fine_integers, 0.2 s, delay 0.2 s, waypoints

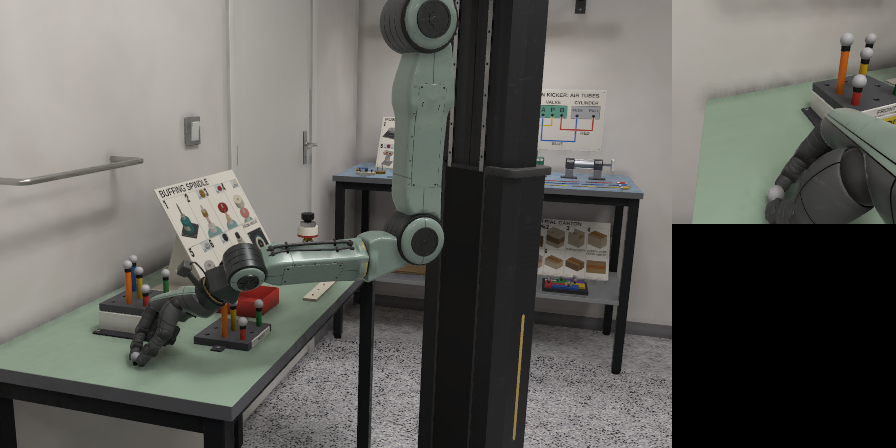R 564 -194 20, 60 4 -80, 6 -100 -1, 2, tips 20 42 149, 21 74 151, 8 52 81, -13 50 73. Base. Camera 939 983 523, -56 -80 -21, -82 57 2
56354,-19383,2008,-29558,-814,-9885,229,1961,4175,14904,2075,7389,15125,816,5238,8141,-1341,4962,7266,0,0,0

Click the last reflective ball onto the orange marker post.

56357,-19441,1740,-29604,-811,-9734,0,2049,4768,14689,2106,6803,14986,812,5243,8159,-1344,4959,7276,40,0,10
